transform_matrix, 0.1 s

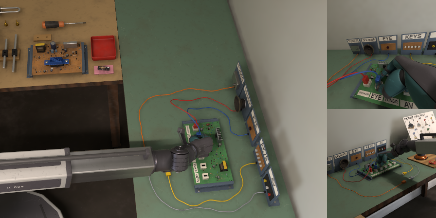R 891 -102 54, 27 66 -70, 91 -40 -2, 0, tips 14 36 121, 16 63 122, 7 32 70, -8 29 64, -17 31 56. Base. Camera 333 -633 1396, 31 44 -84, 88 -48 7
matrix: 0.297 0.915 0.274 0.891 0.630 -0.403 0.664 -0.102 0.718 -0.025 -0.696 0.054; gripper: 0.000; thumb: 0.014 0.036 0.121; index: 0.016 0.063 0.122; middle: 0.007 0.032 0.070; ring: -0.008 0.029 0.064; little: -0.017 0.031 0.056
base: 0.000 0.000 0.000

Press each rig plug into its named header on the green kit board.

matrix: 0.297 0.915 0.274 0.891 0.630 -0.403 0.663 -0.101 0.717 -0.025 -0.697 0.054; thumb: 0.016 0.053 0.114; index: 0.019 0.045 0.118; ring: -0.008 0.029 0.063; little: -0.016 0.031 0.057
